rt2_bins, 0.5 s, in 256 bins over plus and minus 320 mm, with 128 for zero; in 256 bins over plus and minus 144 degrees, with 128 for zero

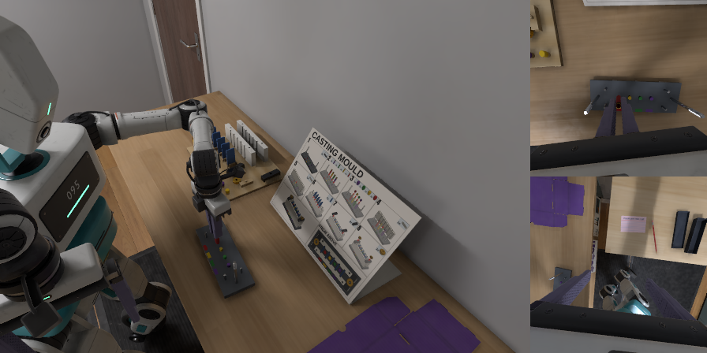R 319 -300 314, 0 0 -100, -82 -57 0, 128. L 424 101 72, 0 1 -100, 64 -76 -1, 12. Base. Camera 599 -490 822, -4 74 -67, 100 6 0

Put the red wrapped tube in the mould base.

0 128 128 128 128 128 128 0 128 128 126 128 128 128 255 128 128 128
